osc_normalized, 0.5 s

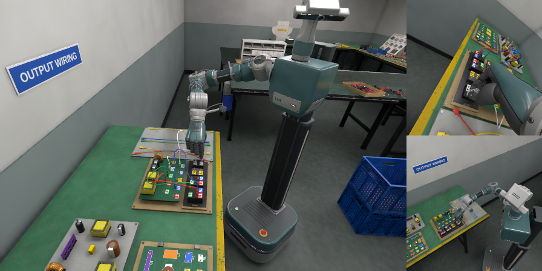R 482 -86 873, -4 13 -99, 74 67 6, 0, tips 15 38 125, 16 56 126, 6 44 74, -10 40 66, -21 39 59. Base. Camera 942 457 1425, -55 -64 -54, -78 62 5

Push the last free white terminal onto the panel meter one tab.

[-0.008, -0.004, -0.048, 0.000, 0.000, 0.000, 1.00, 0.006, 0.053, -0.016, 0.014, -0.052, -0.014, 0.000, 0.001, -0.032, 0.000, 0.003, -0.029, 0.005, 0.007, -0.030, 0.000, 0.000, 0.000]
